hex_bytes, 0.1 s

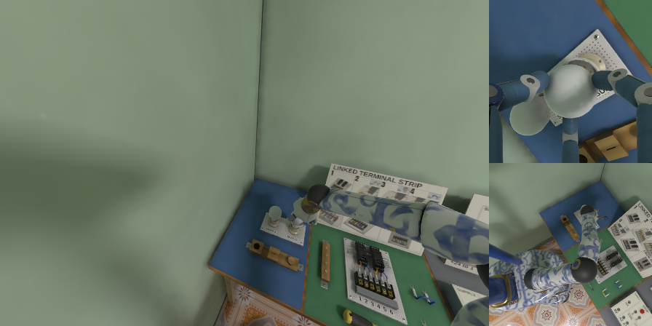R 233 602 430, 3 92 39, -9 39 -92, 49, tips 0 -32 146, 28 16 146, -29 16 146. Base. Camera 723, 0 59 80, 100 0 0

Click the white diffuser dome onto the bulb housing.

800800800800800800C25800800800800800800800800800800800800
